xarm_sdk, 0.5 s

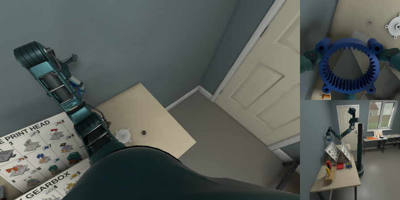R 542 243 318, 0 2 -100, -97 -24 -1, 82, tips 0 -52 152, 43 25 153, -40 23 152. Base. Camera 100 -17 785, 55 -13 -82, -23 -97 0
arm.set_servo_cartesian([542.4, 242.8, 318.1, -179.5, 1.1, -76.2])
arm.set_gripper_position(473)
arm.move_thumb(0.0, -51.9, 152.3)
arm.move_index(43.1, 24.9, 152.5)
arm.move_middle(-40.2, 23.2, 152.2)
base.move(0.0, 0.0, 0.0)

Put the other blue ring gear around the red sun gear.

arm.set_servo_cartesian([471.8, 344.2, 324.6, -179.5, 0.9, -64.4])
arm.set_gripper_position(389)
arm.move_thumb(0.0, -40.1, 150.6)
arm.move_index(29.1, 14.9, 150.4)
arm.move_middle(-26.4, 15.9, 149.5)
